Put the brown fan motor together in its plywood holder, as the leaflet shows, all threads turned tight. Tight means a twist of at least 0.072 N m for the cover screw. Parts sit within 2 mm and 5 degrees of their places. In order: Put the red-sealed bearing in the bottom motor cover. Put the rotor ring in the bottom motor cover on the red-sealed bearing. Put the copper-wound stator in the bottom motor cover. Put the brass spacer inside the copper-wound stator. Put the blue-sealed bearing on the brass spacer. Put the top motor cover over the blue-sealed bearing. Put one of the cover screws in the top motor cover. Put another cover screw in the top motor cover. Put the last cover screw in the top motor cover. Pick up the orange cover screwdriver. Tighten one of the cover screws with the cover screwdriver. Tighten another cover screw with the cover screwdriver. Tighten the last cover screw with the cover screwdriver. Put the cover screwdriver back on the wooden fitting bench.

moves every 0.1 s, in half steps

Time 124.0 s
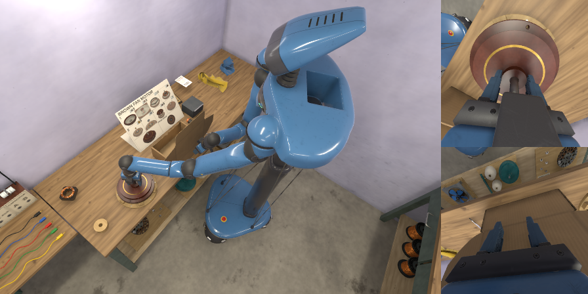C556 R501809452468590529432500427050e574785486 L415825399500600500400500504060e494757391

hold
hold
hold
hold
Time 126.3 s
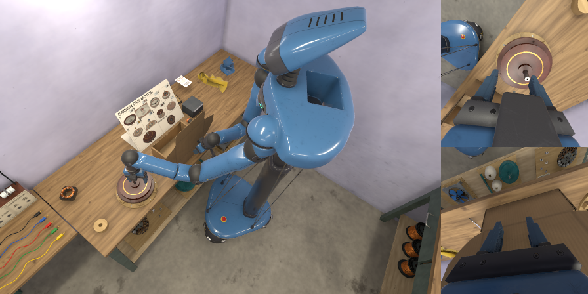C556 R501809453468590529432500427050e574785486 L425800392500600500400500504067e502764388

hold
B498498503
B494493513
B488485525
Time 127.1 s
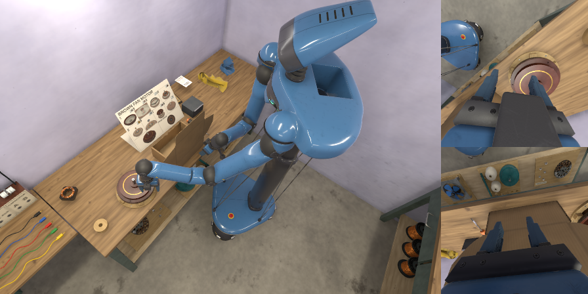C556 R511809451464590524444500417050e578785495 L446800379500600500401500489067e522764387

B471460564
B472460563
B474462559
B476467552
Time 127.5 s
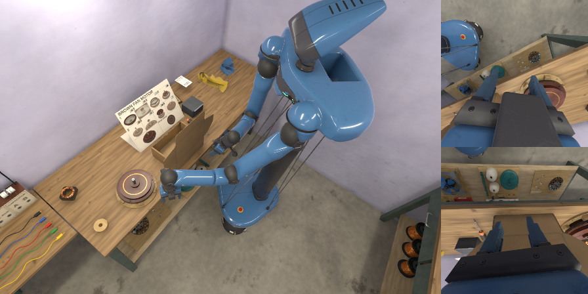C556 R524808452460590517461500408050e581785508 L473800369500600500405500470067e547764391

B480473543
B485480532
B491488520
hold
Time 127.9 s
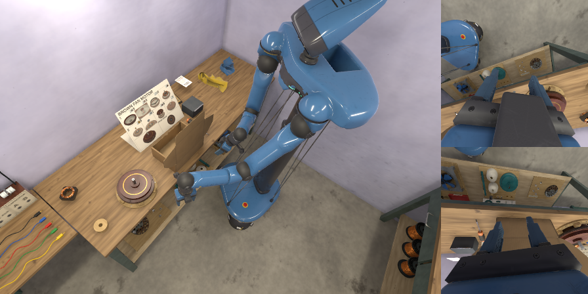C556 R531808454458590513470500404050e582785515 L489799366500600500408499460067e560764395

hold
hold
hold
hold
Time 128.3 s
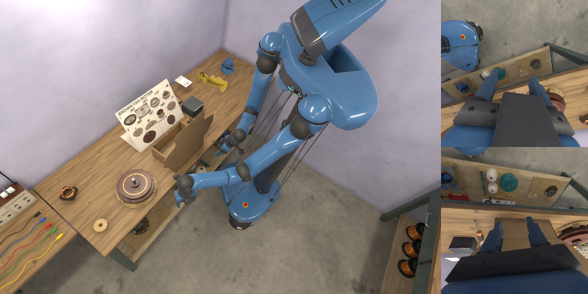C556 R530809452459590513471500404050e582785515 L488800365500600500408500460067e560764394

hold
hold
hold
hold
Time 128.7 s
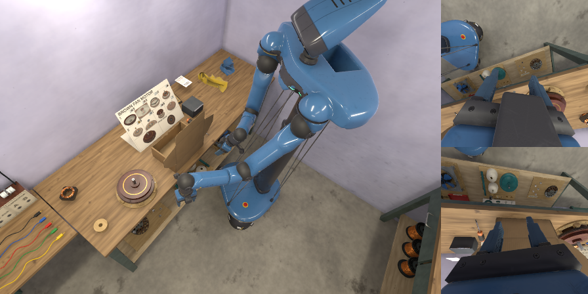C556 R531808453459590513471500404050e582785515 L489800366500600500408500460067e560764395

R504496535501498496470 L521510520497500507500
R510490577499496494500 L546516547495500515500
R516486601499494494500 L563518565494500519500
R516486609499494492500 L568518572494500519500
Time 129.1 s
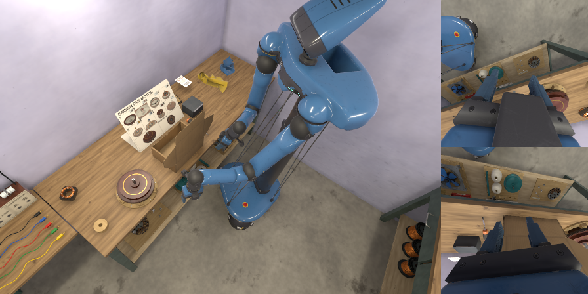C556 R532807466462592511473501404050e587785526 L496803373490599497409490461067e572774401

R516486609501494492500 L572522570495500517500
R513488606501494492500 L569524568497500516500
R505492605502496490500 L569526566500500512500
R499496606502496490500 L569526566501500508500
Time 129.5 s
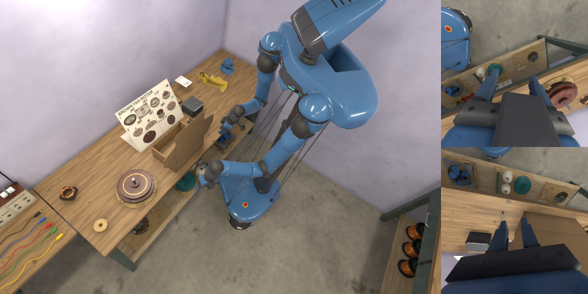C556 R535804490468594509478502403021e601781540 L512808389478597494411477461067e595783412

R492502600501496492500 L565524565503500505500
R483506592501496494500 L562520562
R474512585501494494500 L562520558504502499500
R465518579501494494500 L561522556505502495500
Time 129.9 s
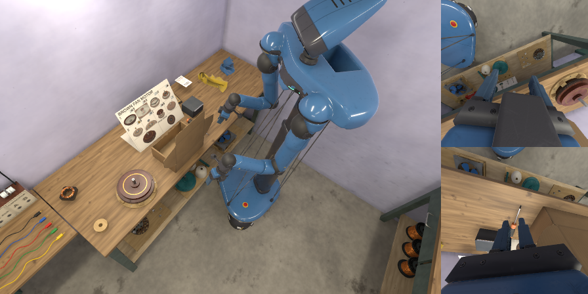C556 R532806511474596508482503402020e617778533 L526812403476597495411476461067e614785417

R455524579501496494500 L562522558506500491500
R446530582501496494500 L567524565506500487500
R438534584499494492500 L573524568507500485500
R433534585499494492500 L576524571504500480500
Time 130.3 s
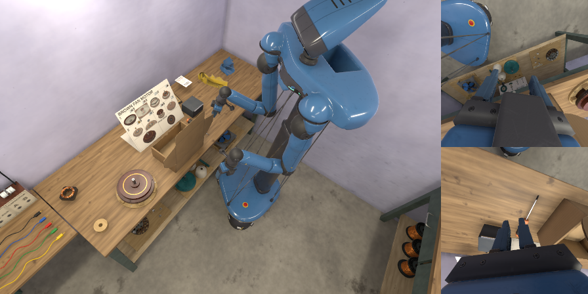C556 R521812528479598506486503401020e608781518 L541818417484599500410485460067e627784416

R432530583501496492500 L577524569502500478500
R426524580501496492500 L570522562502500480500
R423518577499494492500 L556518549499500484500
R419512572499494492500 L530510526500500490500
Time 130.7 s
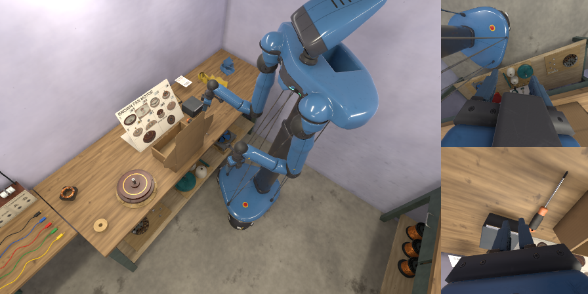C556 R506818546484599504490503400020e587785520 L556822430498600499408498460067e632782411

R416508570499494492500
R412504569499494492500
R410500567499496492500
R413498565499496494500
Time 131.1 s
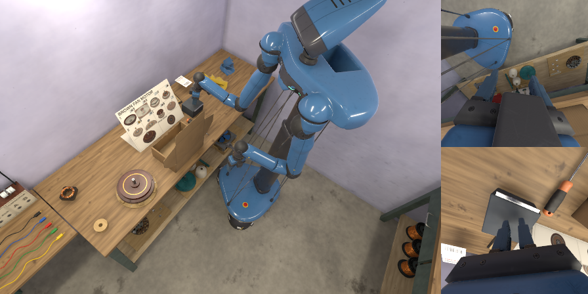C556 R487819561491600502495502400020e563782529 L557823431500600500408500460067e632782411

R413498565499494494500
R411502565499494492500
R416510560499496492500
R425524553501496494500
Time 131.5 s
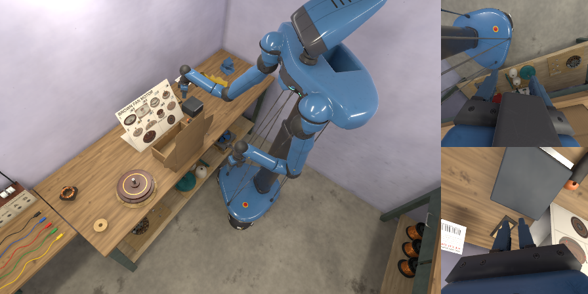C556 R468820574497600501499501400020e542772540 L557823431500600500408500460067e632782411

R441534542501496496500
R463538526498496498500
R481534513
R493518503
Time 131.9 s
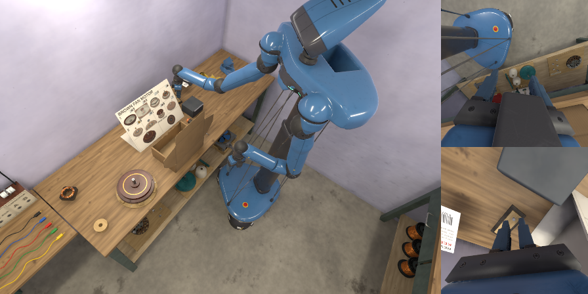C556 R459828581500600500502500400020e531763546 L557823431500600500408500460067e632782411

R498504500502500500500
hold
hold
hold
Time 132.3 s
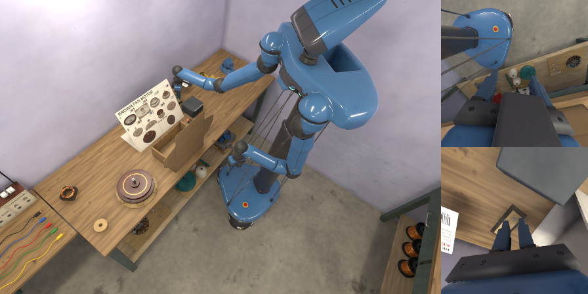C556 R459829581500600500502500400020e531763546 L557823431500600500408500460067e632782411

hold
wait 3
L500500502
hold
hold
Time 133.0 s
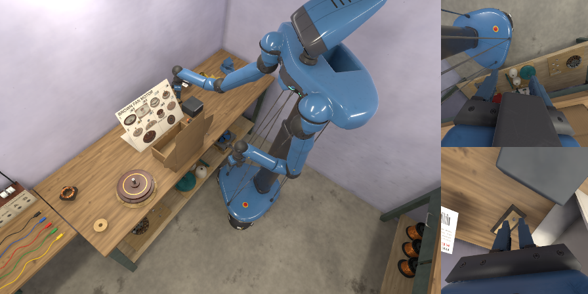C556 R459829581500600500502500400020e531763546 L557823431500600500408500460067e632783411

R502520502
R504540503498500500500
R504546503
R502540502
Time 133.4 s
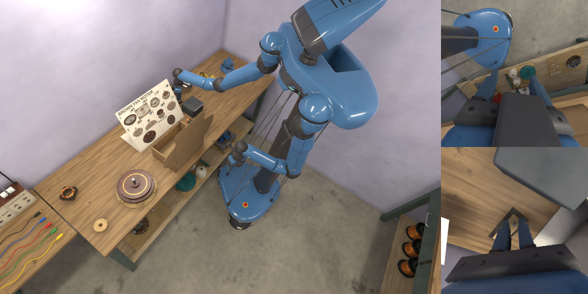C556 R460836582500600500502499400020e530761547 L557823431500600500408500460067e632783411

R502524500
hold
R500500500
hold
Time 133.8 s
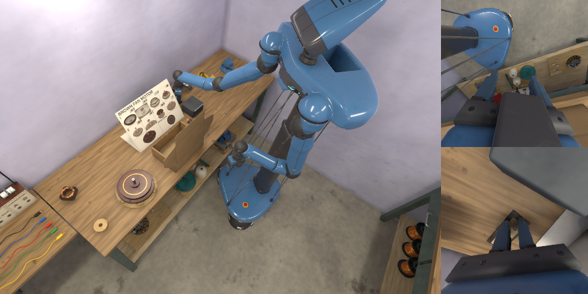C556 R460839582500600500502500400020e529761548 L557823431500600500408500460067e632783411

hold
hold
R500500500500498500480
hold
R500498498500500500500
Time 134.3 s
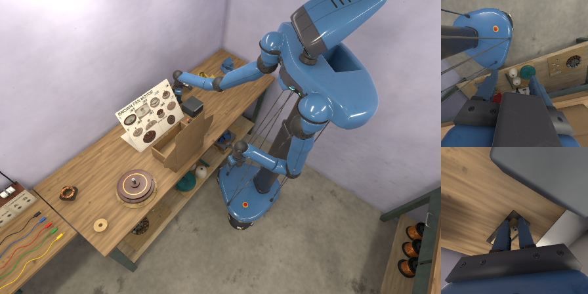C556 R460839582500600500502500400020e529761548 L557823431500600500408500460067e632783411

hold
hold
hold
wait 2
R500468500
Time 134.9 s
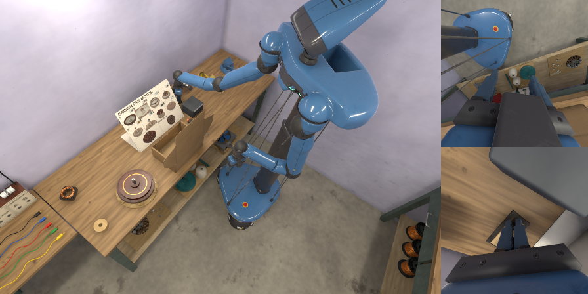C556 R460839581500600500502500400008e529761547 L557823431500600500408500460067e632783411

R500438500501500504500
R507428495506500511500
R517428487509500516500
R533434476509500520500
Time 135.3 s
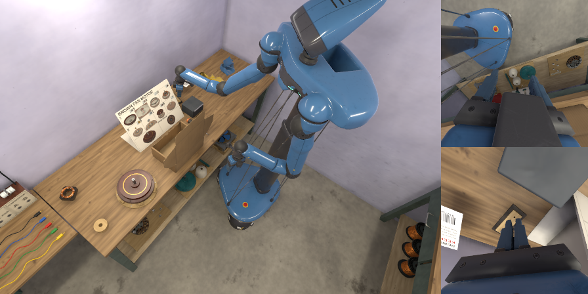C556 R461825580492600504502504400008e538768543 L557823431500600500408500460067e632783411

R552446461509500520500
R568464450507500518500
R575480445506500513500
R578492443
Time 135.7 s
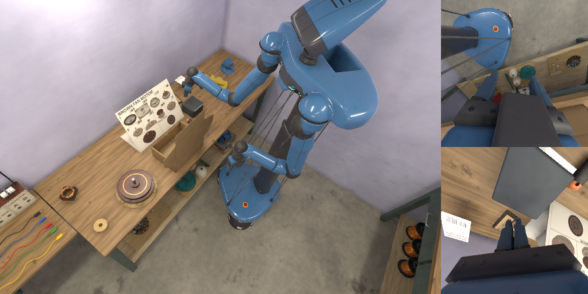C556 R475816570479597509501510400008e557780533 L557823431500600500408500460067e632783411

R580498442
R582502440497500495500
R585504438494500491500
R585508438491500484500
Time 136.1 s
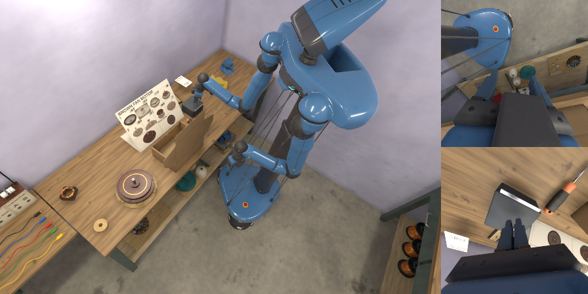C556 R492816557481598508501508400008e574784525 L557823431500600500408500460067e632783411

R584514440490500480500
R575526447490500478500
R559540458490500476500
R537536474493500482500
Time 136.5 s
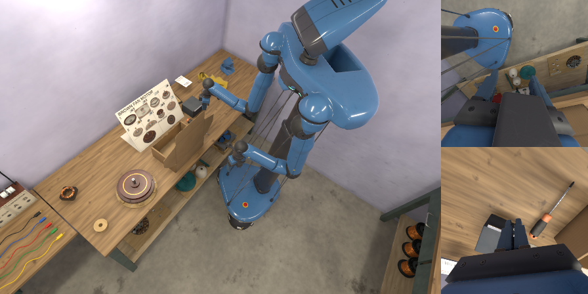C556 R508821546497600501502501400008e583785521 L557823431500600500408500460067e632783411

R516518491
R504504499498500498500
hold
hold
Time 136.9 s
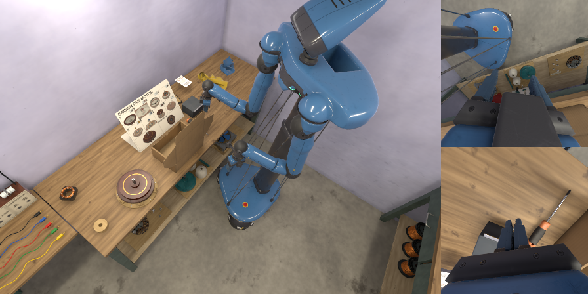C556 R510823545500600499502499400008e584785521 L557823431500600500408500460067e632783411

B500500498
B500500494
B500500488
B500500482
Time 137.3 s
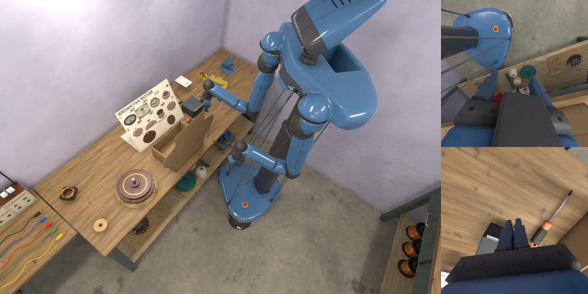C556 R512823547500600500500500400008e585785521 L556823432500600500408500462067e631783411

R500500500 B500499476
B500499470
B500500464
B500500459
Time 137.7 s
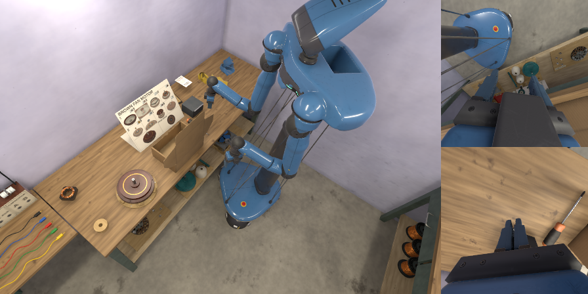C556 R519824556500600499491499400008e589785524 L553823439500600500405500470067e625783410

B500499454
B500499448
B500500443
B500500439
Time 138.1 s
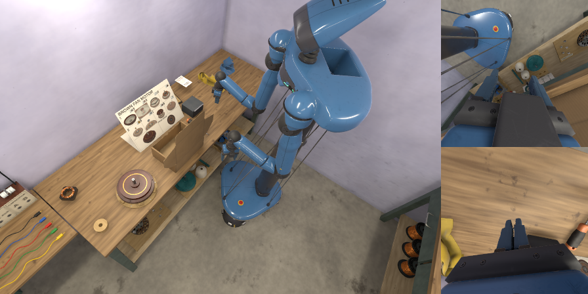C556 R533824571500600499475499403008e597785528 L548823449500600500401500485067e615783410

B500499435
B500499431
B500499428
B500499425
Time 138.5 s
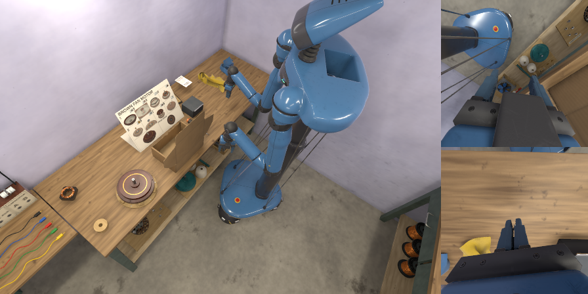C556 R555823587500600499456499410008e609785532 L544823465500600500400500506067e602783412

B500499423
B500499420
B500499418
B500499417
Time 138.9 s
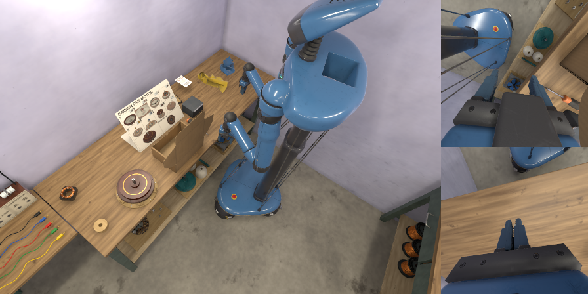C556 R584823599500600499435499424008e623785533 L544823483500600500405500530067e587783419

B500499417
B500499416
B500499415
B500499416
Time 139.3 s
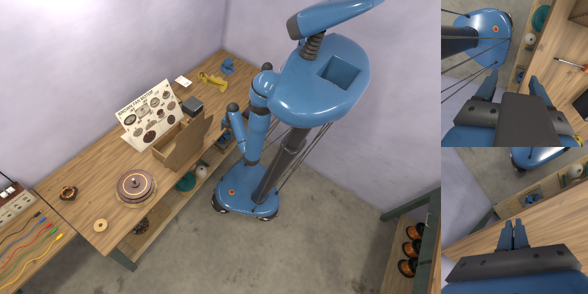C556 R617824604500600499418499443008e638785530 L549823502500600500416500554067e574783429

B500499417
B500499419
B500499420
B500499422
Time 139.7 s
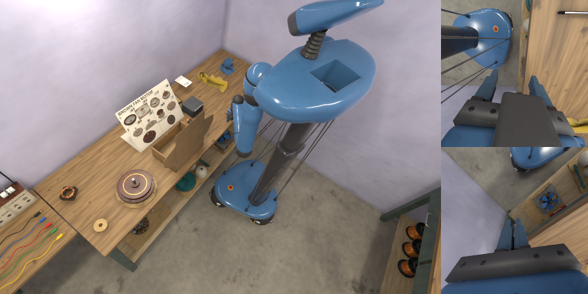C556 R650824601499600500406499465008e651785524 L558823519500600500432500573067e564783442

B500500425
B500500428
B500499432
B500499435
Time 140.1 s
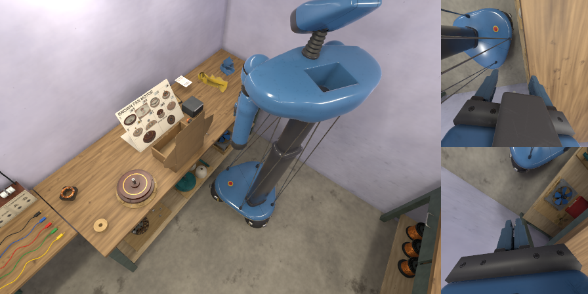C556 R677823591499600500401499487008e661785515 L570823531500600500450500586067e558783455

B500499439
B500499444
B500499449
B500500454
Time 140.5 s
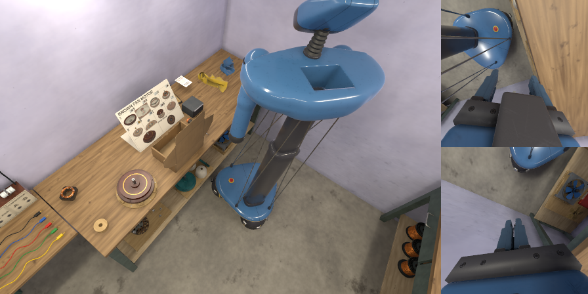C556 R697824579499600500400499504008e668785507 L581823539500600500466500594067e556783466

B500500458
B500500464
B500500470
B500500476
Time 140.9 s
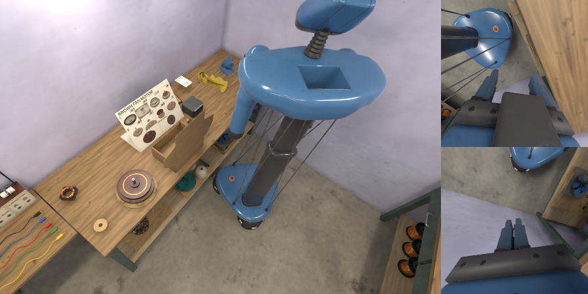C556 R708823570499600500401499516008e671785502 L588823543500600500476500597067e555783473

B500499481
B500499488
B500500494
hold
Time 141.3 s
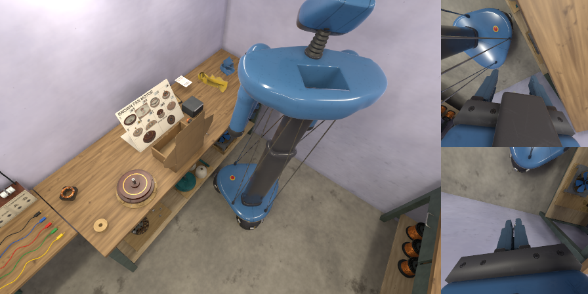C556 R712824566499600500402499520008e672785499 L591823545500600500480500598067e555783475

hold
R494498499 L494498501500500500460
R470498488 L470488509500504500460
R441498477 L442478518500510500460
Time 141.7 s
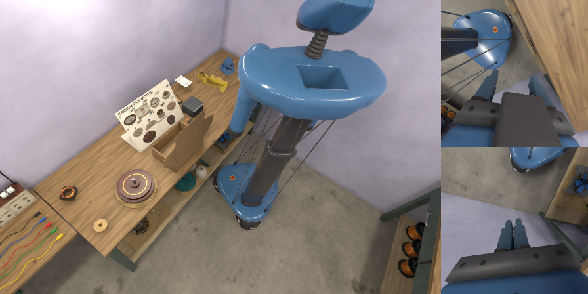C556 R709823565499600500402500520008e671785497 L588822545500600500482500598067e556782475

R420498471 L420482524500512500500
R411498467 L405490527502514502460
R407498464 L399496530502514502470
R407498466 L400498532500514502500
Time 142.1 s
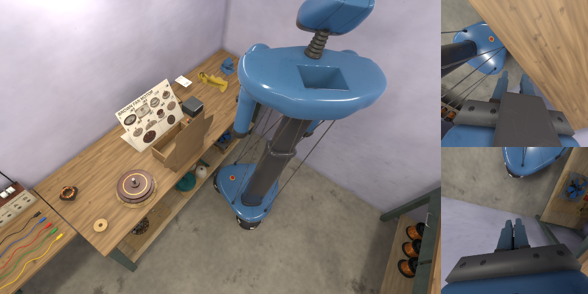C556 R690823558500600500402500520008e667783484 L569819551500600501492499600027e563783474

R407498466 L400500532499514504500
R409498467 L400500532501514504500
R416498470 L401500530502514502500
R429498475 L399498530500514502500
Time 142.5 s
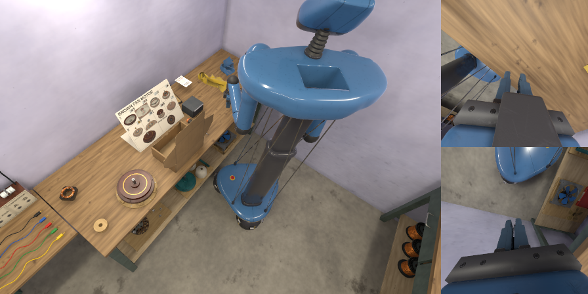C556 R671823551500600500402500520008e673781472 L547819558500600501502499600019e567784484

R458498484 L398498532499516504500
R485500495 L400500532499516504500
L400500532500514502500
L398500532502514502500
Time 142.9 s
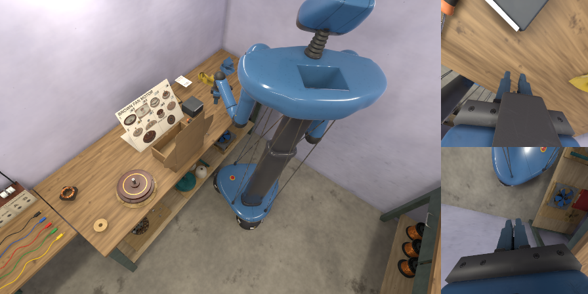C556 R665822548499600500402499520008e676780471 L525819565499600501513499599019e562785497

L398500532502514502500
L401498530500514502500
L401498530500514502500
L400500532499514504500
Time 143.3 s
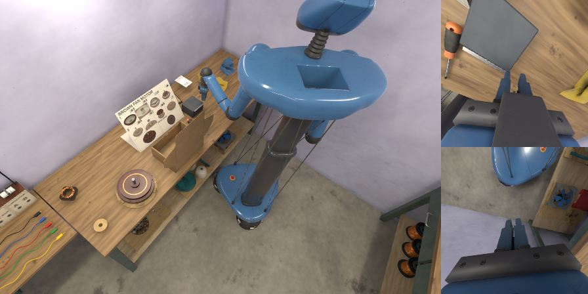C556 R665822548499600500402499520008e675780471 L503819571499600501524499597019e551782510

L400500532501514504500
L400498532502514502500
L398498532500514502500
L398500532500514502500
